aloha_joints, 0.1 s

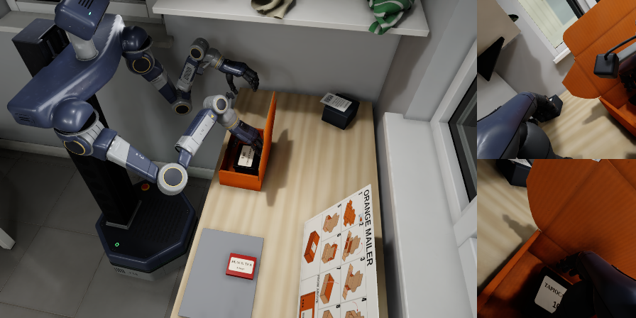R joints 1 68 -70 80 29 -91 67, 543 64 862, 0 0 -100, 100 1 0, 96, tips 15 -10 124, 21 103 125, 4 103 125, -13 104 122, -27 99 105. L joints 35 30 -15 127 27 -94 -4, 486 264 976, 42 -4 -91, -90 8 -42, 72, tips 15 -3 124, 21 -91 125, 4 -91 126, -13 -91 121, -27 -89 109. Torso joints 485. Base. Camera 723 -834 1872, -15 63 -76, 97 22 -1
[0.606, 0.522, -0.256, 2.220, 0.476, -1.632, -0.079, 0.75, 0.015, -0.003, 0.124, 0.021, -0.091, 0.125, 0.004, -0.091, 0.126, -0.013, -0.091, 0.121, -0.027, -0.089, 0.109, 0.013, 1.183, -1.217, 1.402, 0.502, -1.589, 1.167, 1.00, 0.015, -0.010, 0.124, 0.021, 0.103, 0.125, 0.004, 0.103, 0.125, -0.013, 0.104, 0.122, -0.027, 0.099, 0.105, 0.485, 0.000, 0.000, 0.000]

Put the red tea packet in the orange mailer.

[0.606, 0.521, -0.256, 2.220, 0.476, -1.631, -0.079, 0.76, 0.015, -0.003, 0.124, 0.021, -0.091, 0.125, 0.004, -0.091, 0.126, -0.013, -0.092, 0.121, -0.027, -0.093, 0.108, -0.003, 1.237, -1.168, 1.407, 0.538, -1.648, 1.141, 1.00, 0.015, -0.010, 0.124, 0.021, 0.103, 0.126, 0.004, 0.104, 0.125, -0.013, 0.104, 0.122, -0.028, 0.102, 0.103, 0.486, 0.000, 0.000, 0.000]
